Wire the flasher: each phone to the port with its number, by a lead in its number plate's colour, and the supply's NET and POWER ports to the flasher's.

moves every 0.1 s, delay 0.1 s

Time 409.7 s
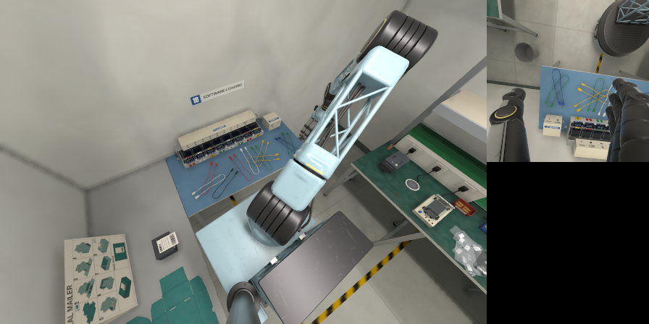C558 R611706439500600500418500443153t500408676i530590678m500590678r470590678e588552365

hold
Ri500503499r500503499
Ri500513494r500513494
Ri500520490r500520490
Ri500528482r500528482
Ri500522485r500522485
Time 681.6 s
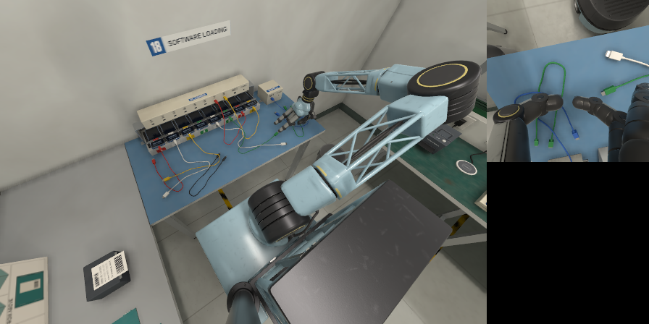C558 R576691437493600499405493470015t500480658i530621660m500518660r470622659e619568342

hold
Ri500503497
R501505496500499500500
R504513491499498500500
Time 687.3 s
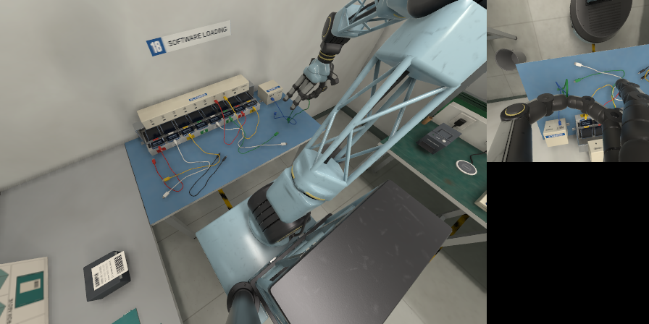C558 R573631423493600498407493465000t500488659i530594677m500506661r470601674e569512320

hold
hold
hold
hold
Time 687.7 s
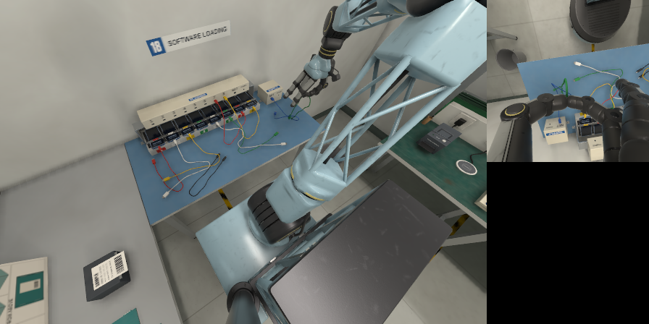C558 R572629423493600497407492465000t500488659i530594677m500506661r470601674e567512320

hold
hold
R503493506
R506485513
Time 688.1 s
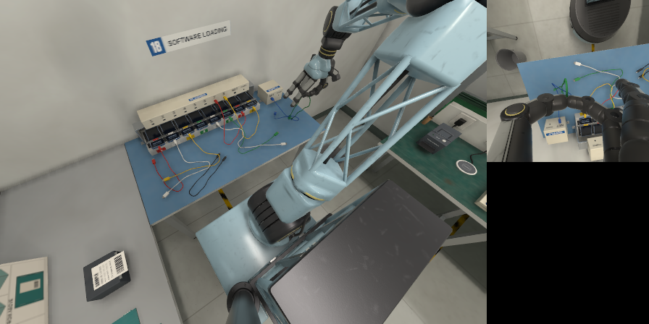C558 R572629423493600497407492465000t500488659i530594677m500506661r470601674e568512320

R509479517
R509476517
R508473515
R507472514
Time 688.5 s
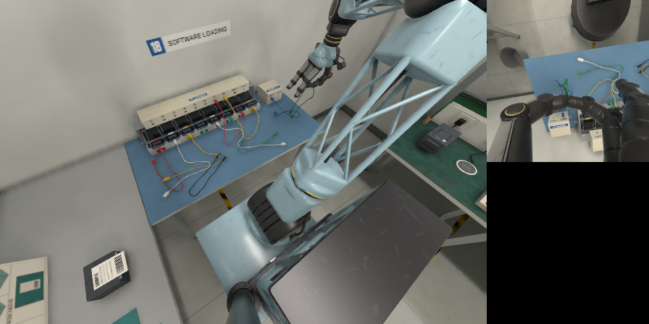C558 R576620430493600497407492465000t500488659i530594677m500506661r470601674e569513322

R506474510
R505477507
R502486504
R500494501
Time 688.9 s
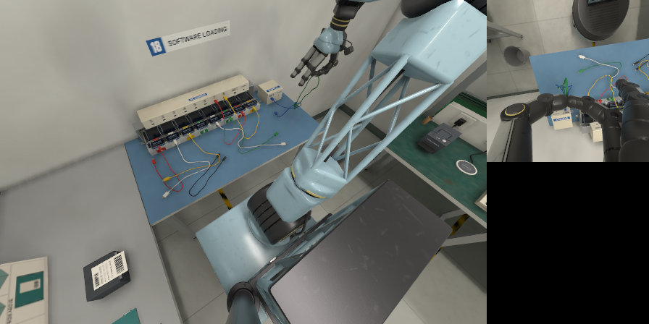C558 R578610434493600497407492465000t500488659i530594677m500506661r470601674e569513324

hold
hold
R500500500
hold
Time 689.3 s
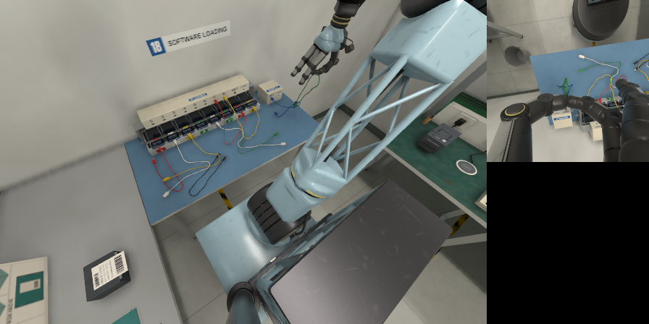C558 R578609434493600497407492465000t500488659i530594677m500506661r470601674e569513324

R500501500
R500501500
hold
hold
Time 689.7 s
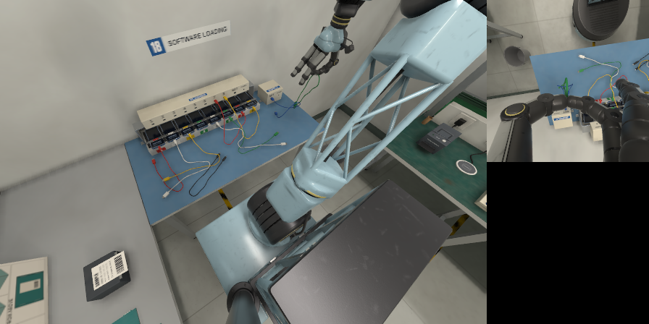C558 R578610434493600497407492465000t500488659i530594677m500506661r470601674e569514324

hold
R505498487
R512496474
R517493462e473483476
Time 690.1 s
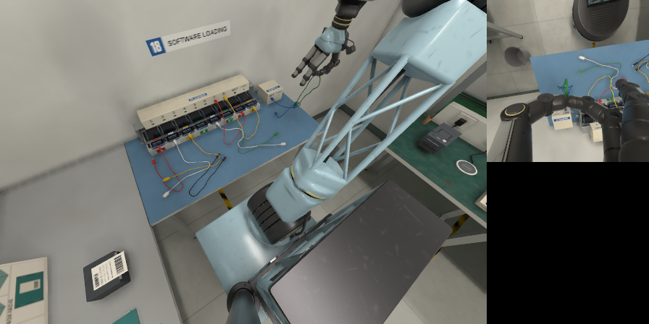C558 R580609430493600497407492465000t500488659i530594677m500506661r470601674e568513322

R518493459m500476482e460480477
R517493457e460482478
R519494456e466486479
R518495460e474490482
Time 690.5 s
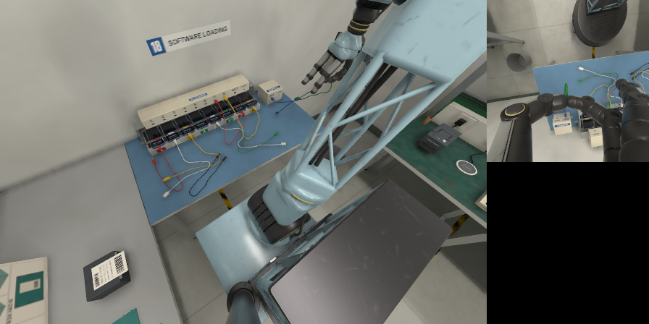C558 R587607413493600498407492465000t500488659i530594677m500506661r470601674e555505312

R513496468e480493486
R507498481e489496493
hold
hold
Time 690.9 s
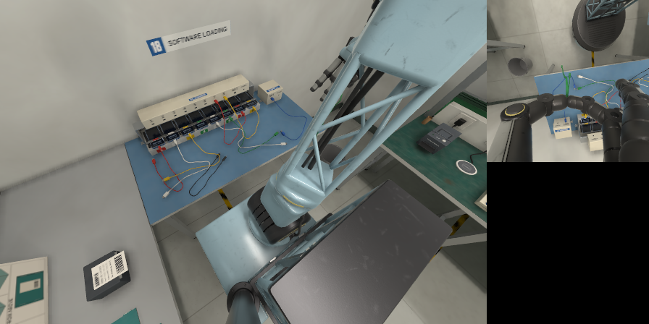C558 R592605402493600498407492465000t500488659i530594677m500506661r470601674e546502306

R500500501
hold
hold
hold
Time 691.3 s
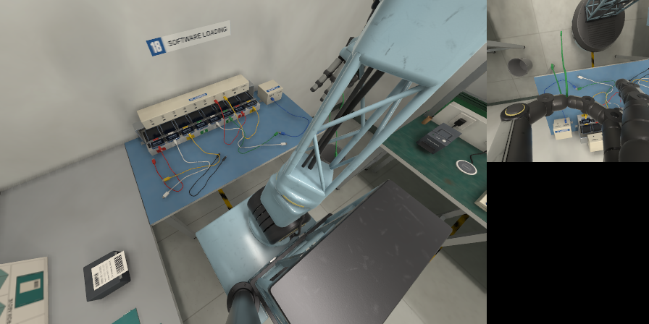C558 R592606402493600497407492465000t500488659i530594677m500506661r470601674e546502306

hold
hold
hold
hold
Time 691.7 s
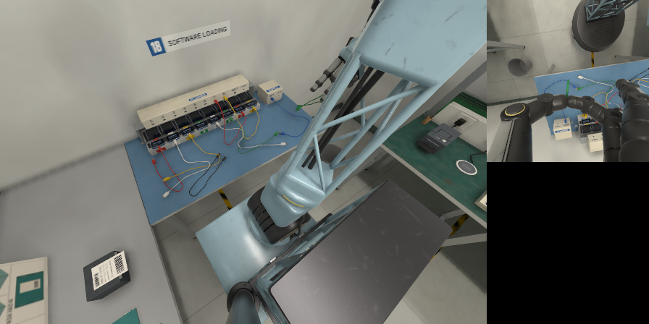C558 R592606403493600497407492465000t500488659i530594677m500506661r470601674e546502306

hold
hold
hold
hold
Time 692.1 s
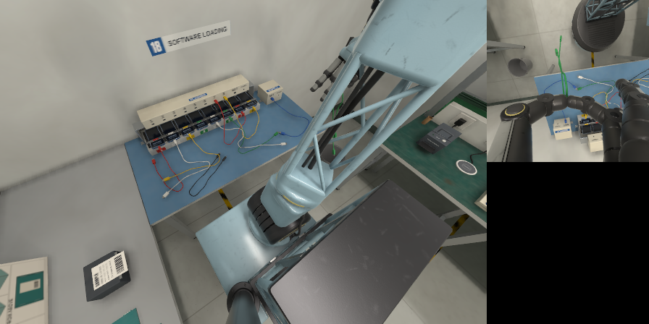C558 R592606403493600497407492465000t500488659i530594677m500506661r470601674e546502306

hold
hold
hold
hold
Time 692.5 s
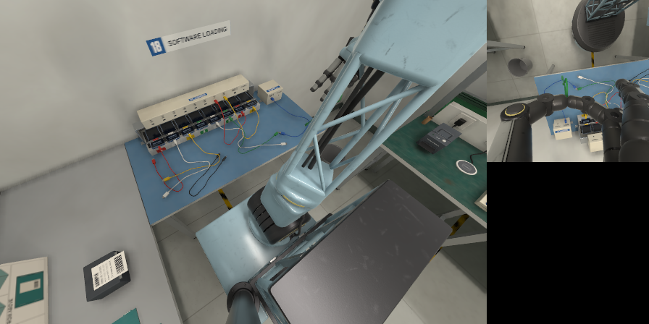C558 R592606403493600497407492465000t500488659i530594677m500506661r470601674e546502306

hold
hold
hold
hold
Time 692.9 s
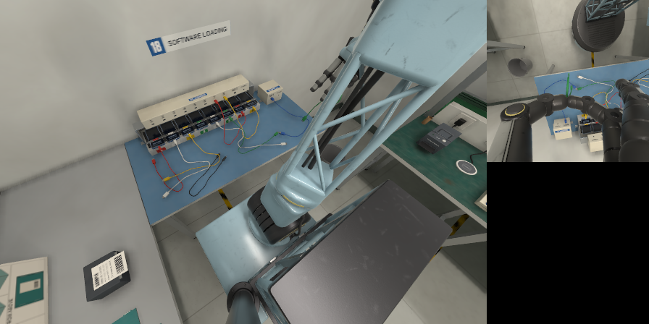C558 R592606403493600497407492465000t500488659i530594677m500506661r470601674e546502306

hold
hold
hold
hold
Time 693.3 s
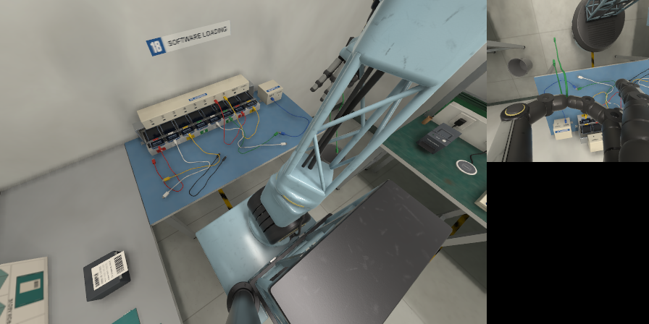C558 R592606403493600497407492465000t500488659i530594677m500506661r470601674e546502306

hold
hold
hold
hold
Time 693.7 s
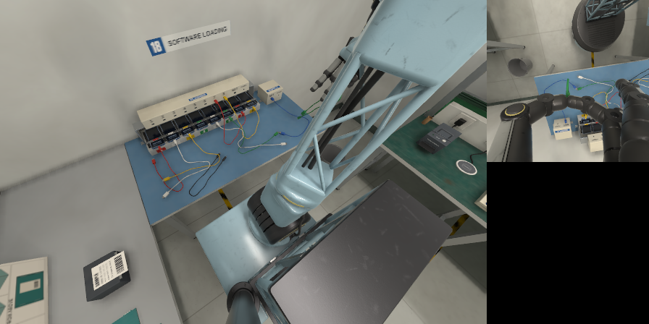C558 R592606403493600497407492465000t500488659i530594677m500506661r470601674e546502306

hold
hold
hold
hold
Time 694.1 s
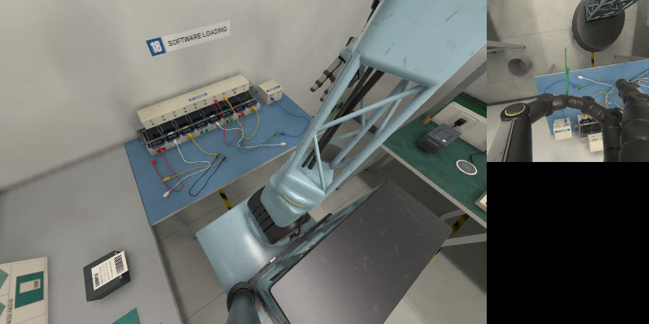C558 R592606403493600497407492465000t500488659i530594677m500506661r470601674e546502306

hold
hold
hold
hold
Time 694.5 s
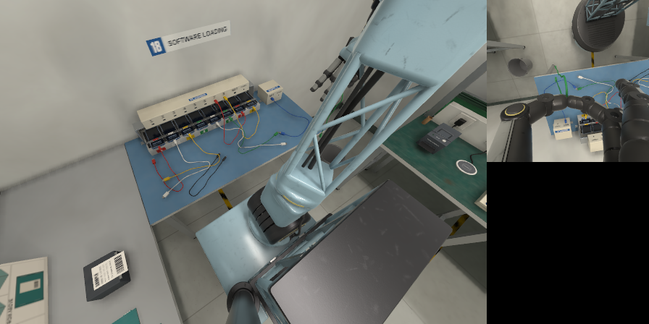C558 R592606403493600497407492465000t500488659i530594677m500506661r470601674e546502306

hold
hold
hold
hold
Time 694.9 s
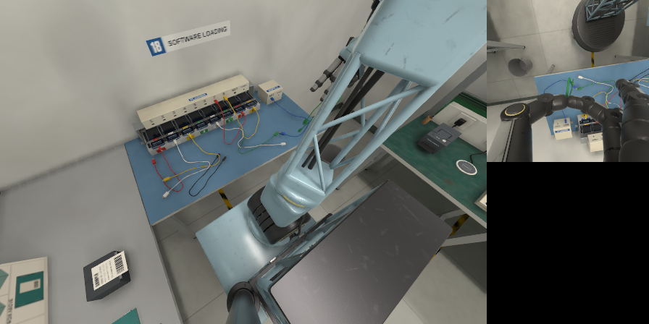C558 R592606403493600497407492465000t500488659i530594677m500506661r470601674e546502306

hold
hold
hold
hold
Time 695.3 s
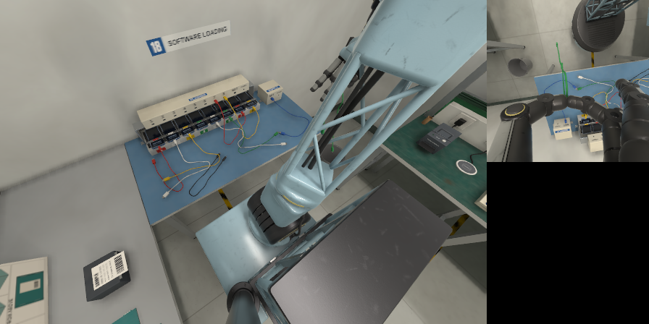C558 R592606403493600497407492465000t500488659i530594677m500506661r470601674e546502306

hold
hold
hold
R494500511500503500500
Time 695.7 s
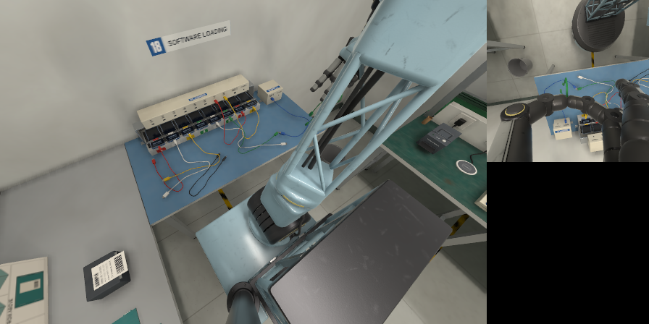C558 R592606403493600497407492465000t500488659i530594677m500506661r470601674e546502306

R487500523500506500500
R481500534500510500500
R477500538500513500500
R475500541500516500500
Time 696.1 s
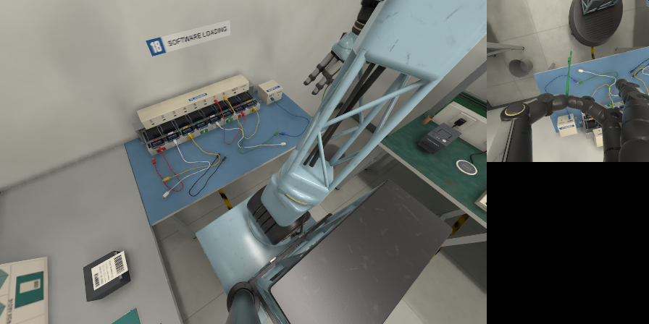C558 R586606413493600498403492476000t500488659i530594677m500506661r470601674e548503310

R475500542501518500500
R476500541501520500500
R476500540501521500500
R476500541501522500500
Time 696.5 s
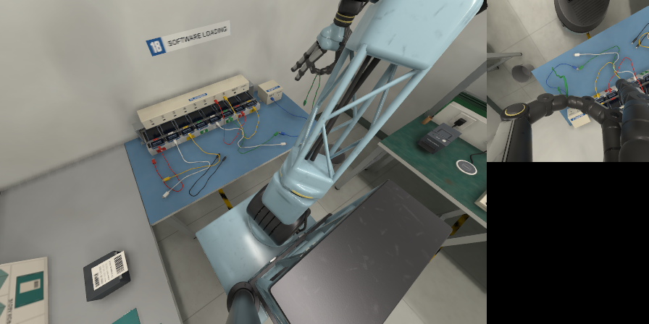C558 R576606430493600500400493503000t500488659i530594677m500506661r470601674e552507321

R475500542501523500500
R475501541501523500500
R475502541501523500500e501513528
R475503541501522500500
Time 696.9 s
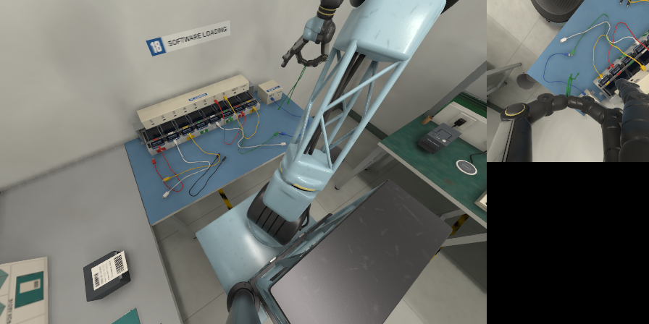C558 R566606447493600502407493535000t500488659i530594677m500506661r470601674e552511333

R474503540501521500500
R473504539501520500500
R473506539501519500500
R474510539501517500500
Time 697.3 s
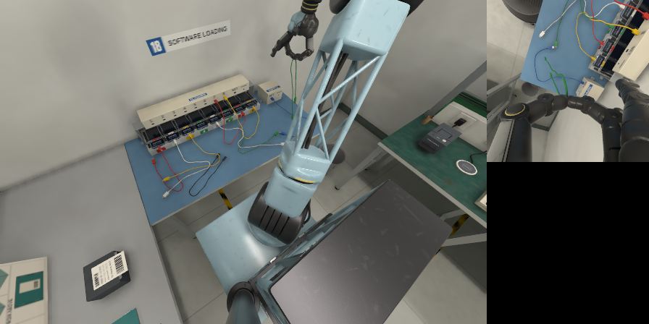C558 R555607464494600504422493562000t500488659i530594677m500506661r470601674e551517346

R475514537501515500500
R481519527501512500500
R489521516501509500500
R496515507
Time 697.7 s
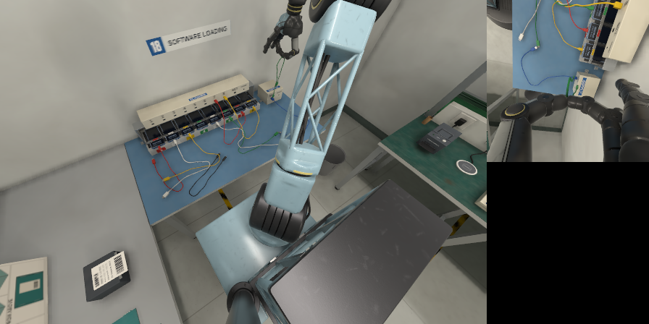C558 R546614478495600505436493577000t500488658i530594677m500506661r470601674e547525359

hold
hold
hold
hold
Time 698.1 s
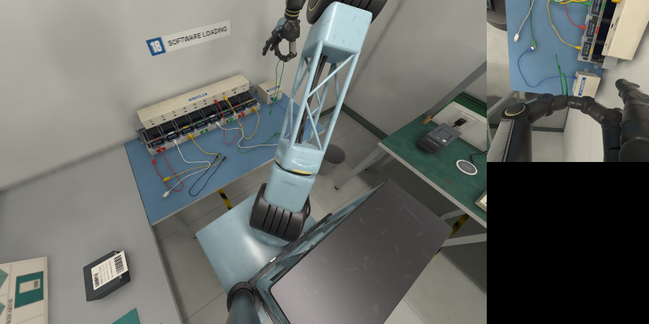C558 R545617479496600506438493578000t500488659i530594677m500506661r470601674e546526361

hold
hold
hold
R505509492
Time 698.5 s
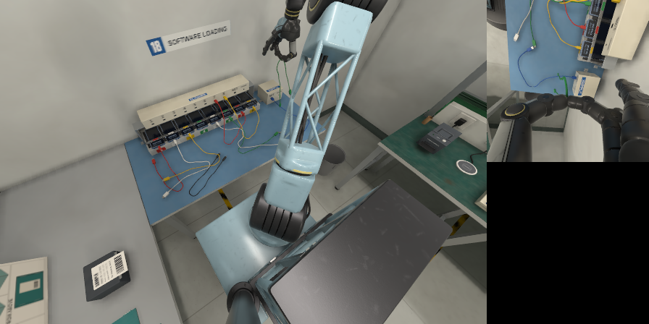C558 R545617479496600506438493578000t500488659i530594677m500506661r470601674e546526361

R511519484
R518523475
R521522471
R523522468
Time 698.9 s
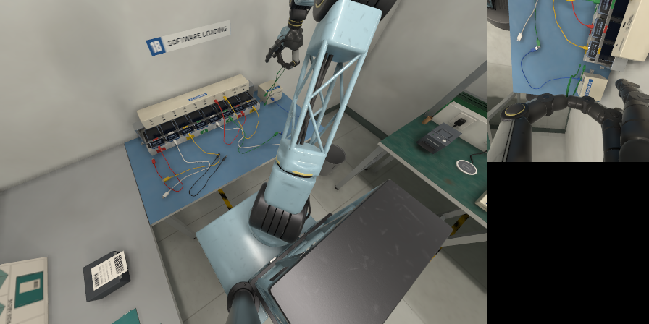C558 R551624472496600506438493578000t500488659i530594677m500506661r470601674e548524357

R523523468
R523524469e511492483
R523525469e512493484
R523527470
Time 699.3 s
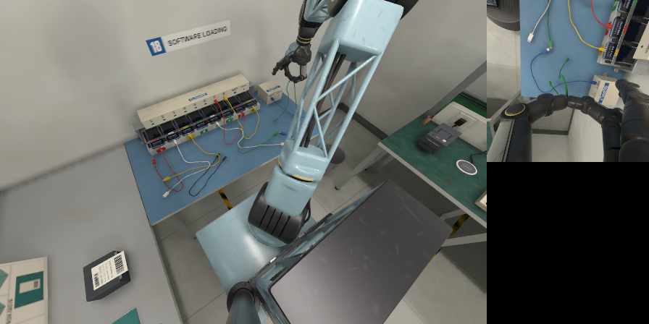C558 R560634459495600506438492578000t500488659i530595677m500506661r470601674e552519349

R521528471
R520529472
R520530473
R520532474
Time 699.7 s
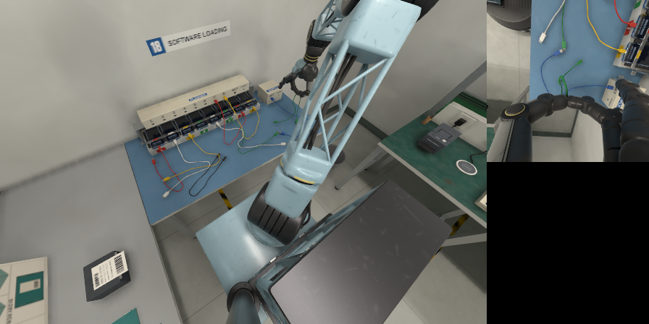C558 R569646447495600506438492578000t500488659i530594677m500506661r470601674e555518345

R519533475
R519534476
R518534477
R517535478
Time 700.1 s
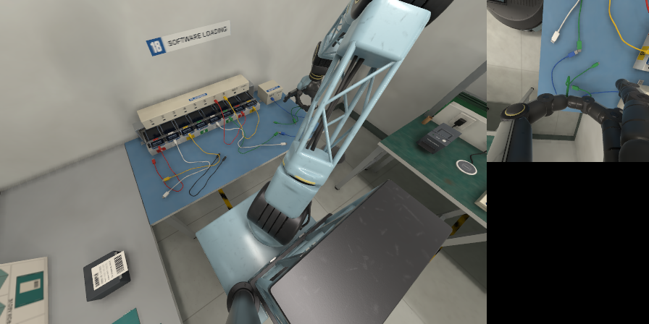C558 R577661436495600506438492578000t500488659i530594677m500506661r470601674e560519344

R516536478
R515537479
R515538480
R514539481
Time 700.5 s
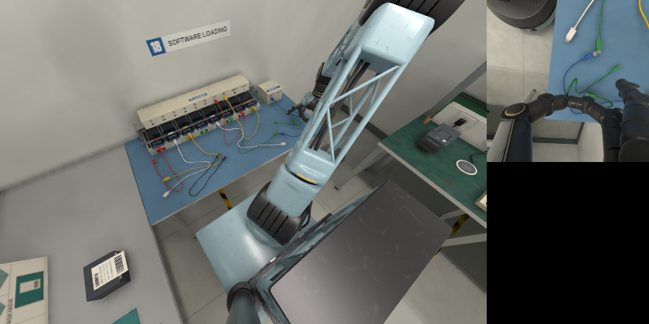C558 R584676428495600506438493578000t500488659i530595677m500506661r470601674e566522345

R513539482
R513539483
R512539483
R511536485
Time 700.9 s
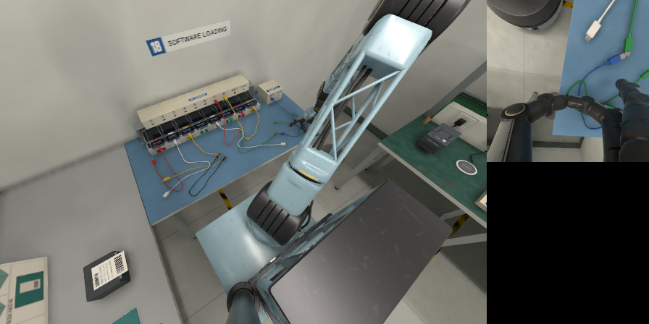C558 R589693420495600506438493578000t500488659i530594677m500506661r470601674e573529350

R508529488m500476483r500509494
R505517493t500509493i500508496m500485488
Rt500498497i500517491m500501495r500516489
Rt500490500i500528482m500513499r500521484
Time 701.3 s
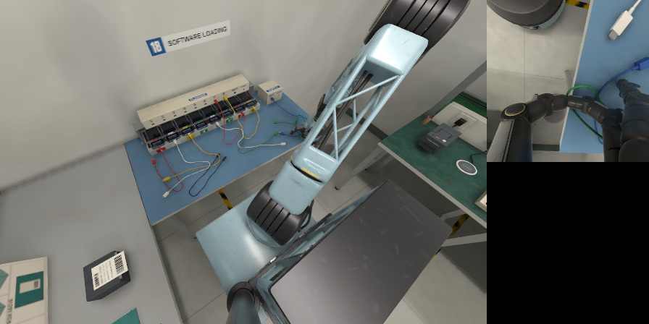C558 R592703416495600506438492578000t500488658i530598675m500506661r470605672e579535353

Rt500488500m500515500
Ri500512490r500510492
Rt500495501i500505495m500506501r500504496
Rt500499500i500503497m500501500
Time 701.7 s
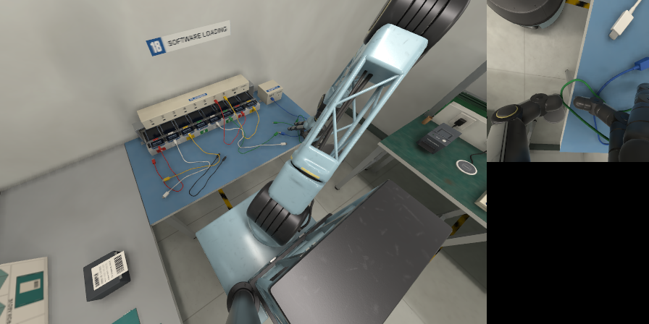C558 R592703416495600506438493578020t500478658i530622660m500520660r470623658e579535354

R500498500
R500490500
R499481500
R499476500
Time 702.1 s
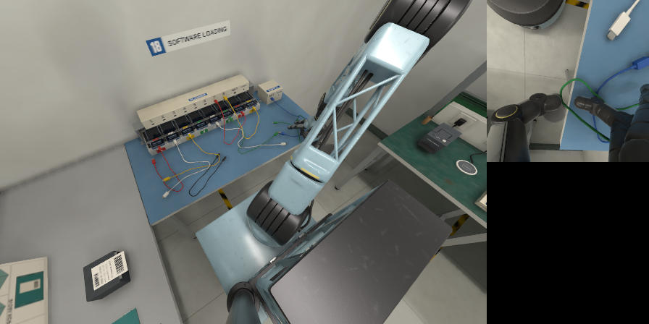C558 R592700416495600506438493578020t500477658i530625657m500521660r470625657e578534353

R500478499e496488485
R500486500e499493490
hold
hold
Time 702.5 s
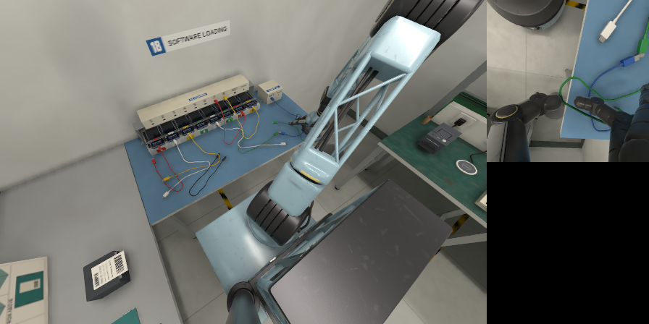C558 R592692416496600506437493578020t500477658i530625657m500521660r470625657e576529348

hold
hold
R495487498t500502500m500497500
R489475497500499500500t500504499i500498502m500495498r500498502
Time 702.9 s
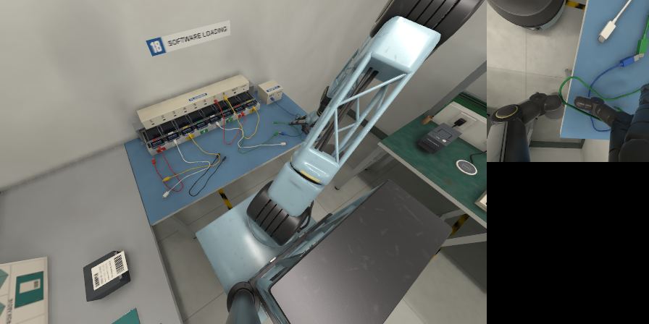C558 R592692416495600506438493578020t500477658i530625657m500521660r470625657e576529347

R478471505501492500500t500502500i500500501m500499500r500500501
R471478515500483501500t500503499i500499501m500496498r500499501
R472491522500474501500t500500501i500500499m500501501r500500499
R476500523500468501500
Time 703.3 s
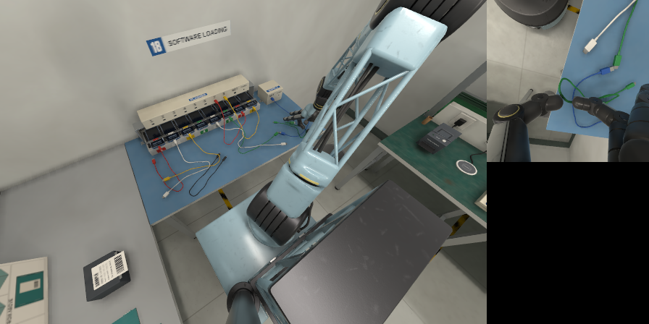C558 R583682419494600506426492566014t500480657i530624658m500517659r470623658e571523343

R480505521501465502500i500504497r500504496
R482506520501465502500r500503497
R484504518501465502500i500505496r500503497
R484503518500465502500i500501499r500503497
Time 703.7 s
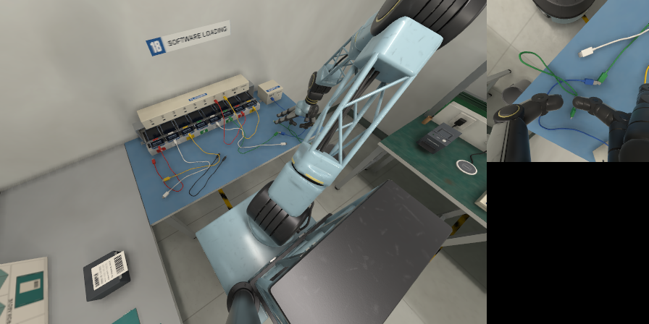C558 R574684428490599502403490522015t500480658i530624657m500518660r470620661e577529347

R484504517500465502500r500503497
R484504517500465502500r500503497
R485504517500465502500i500502498
R485504517499465502500r500503497
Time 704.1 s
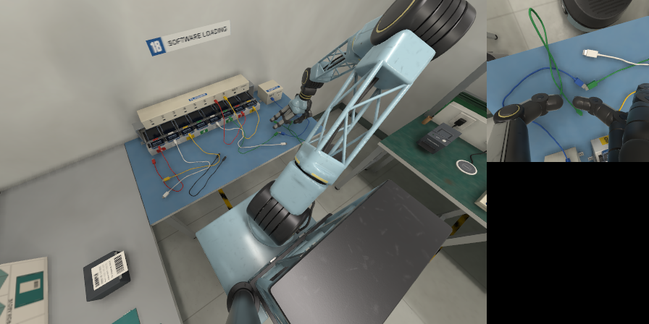C558 R568685435487599496405487471015t500480658i530622659m500518660r470618663e583536352

R484504517499465501500r500504497
R483504517499465501500e508523518
R483505518499465501500
R483506519499465501500r500505496
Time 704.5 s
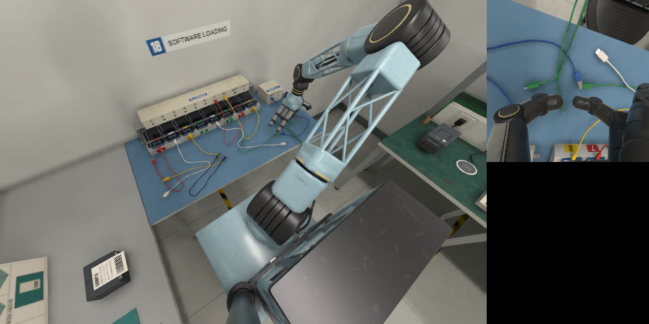C558 R561687442489599488432484428015t500480658i530622659m500518660r470619662e588546359

R480506520499465501500r500505496
R479506521499466500500r500504496
R479507522499469500500
R480507521499474500500r500503497
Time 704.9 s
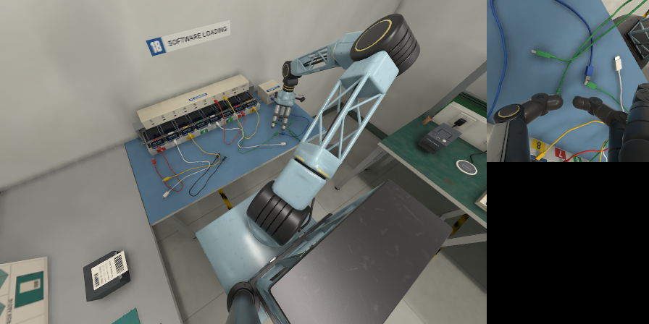C558 R553689450495598482476482405015t500480658i530622659m500518660r470622659e587556369

R487505513499485499500r500503497
R495502504500495499500
Rr500505496
hold
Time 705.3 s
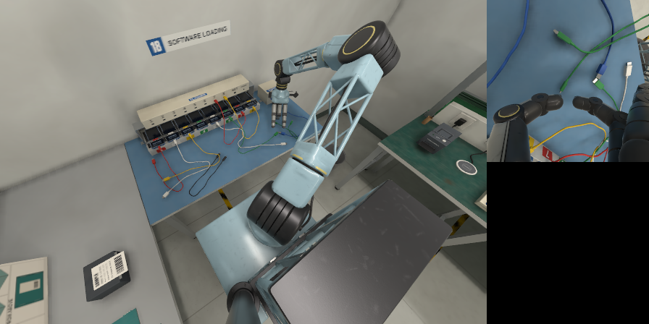C558 R549691455499598481495480402015t500480658i530622659m500518660r470621660e583562376

Rr500504496
Rr500501499
R500500500500508500500
R500500500500522500500
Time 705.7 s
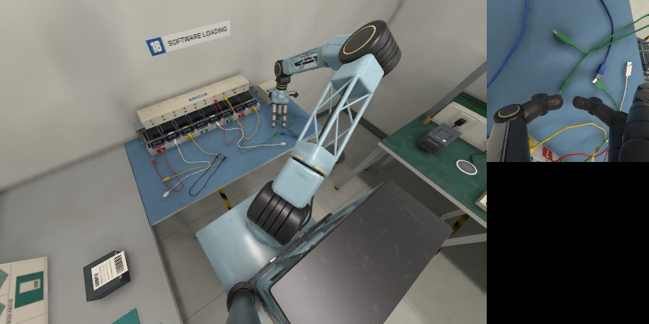C558 R549691455499598481494481402015t500480658i530622659m500518660r470625656e583561376

R500499500500532500500
R500499500501535501500e503494494
R500499500501527501500
R501500500500513500500
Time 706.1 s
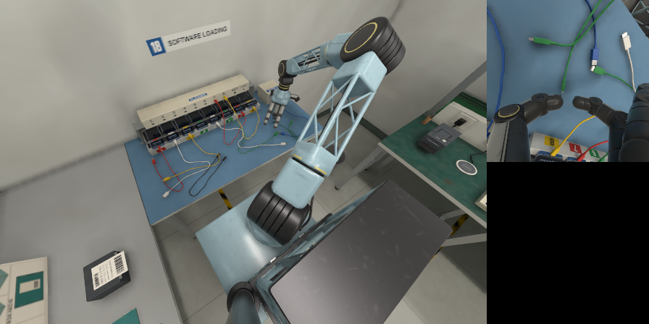C558 R549691455491598484452481414015t500480658i530622659m500518660r470625656e583559374

hold
R499500500500500500500
hold
R503504497
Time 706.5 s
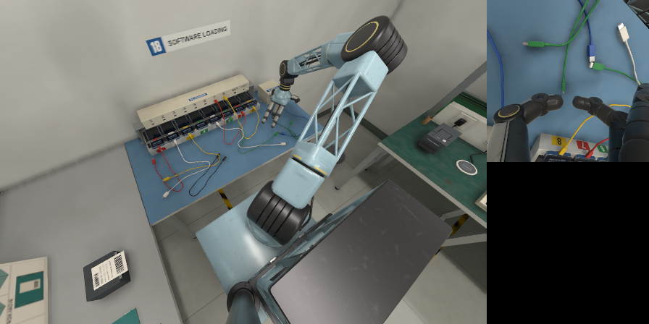C558 R549691455490598484447481418015t500480658i530622659m500518660r470625656e583558374

R508513494500499500500
R512520492
R511522493
R508520495
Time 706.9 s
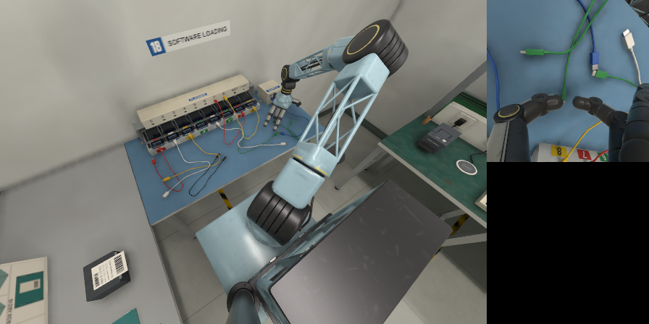C558 R552697453490598484447481417015t500480658i530623659m500518660r470625656e585560374

R505518497
R502515498
R501512499
R500508500
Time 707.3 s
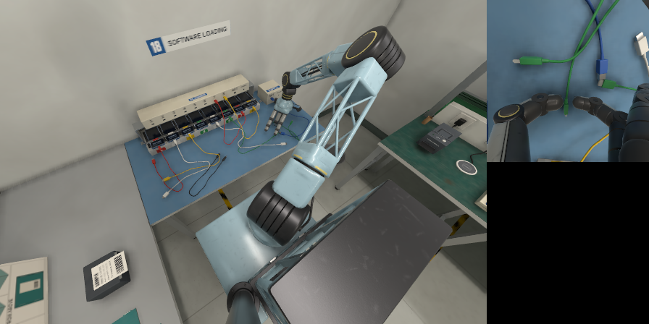C558 R554704451490598484447481417015t500480658i530623659m500518660r470625656e587564375

hold
Rt500499500
Rt500501500i500502498m500498500
Rt500504500m500495500
hold
Rt500504501m500495500
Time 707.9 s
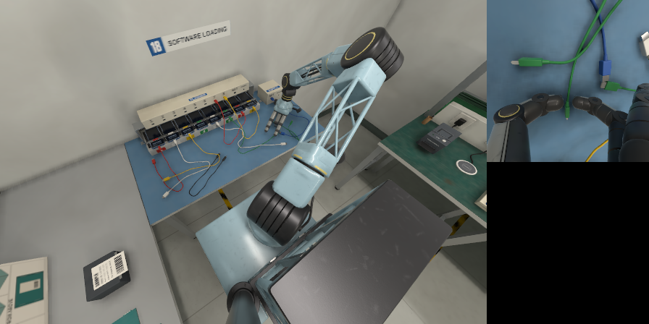C558 R554705452490598484447481417012t500481657i530622659m500517660r470625656e587565376

Rt500503501m500495500
Rt500503500m500495500
Rt500504500m500495500
Rt500504500m500496500
